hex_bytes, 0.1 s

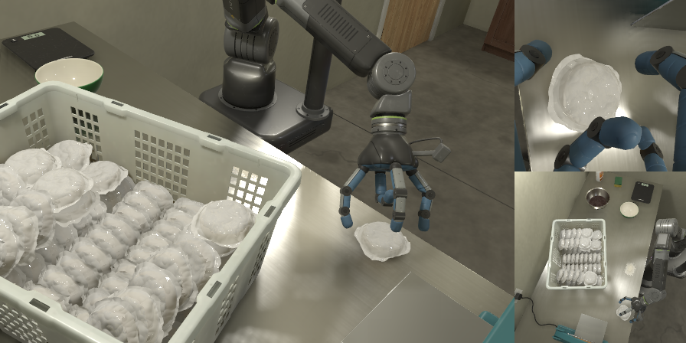R 260 571 597, 0 73 -68, -100 0 0, 114, tips 0 -65 146, 51 0 147, 0 65 147, 21 0 94. Camera 619, 4 62 78, 100 -7 0

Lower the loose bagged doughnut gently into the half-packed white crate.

7F27F881F8008008003DE800800800800800800800800800800800800
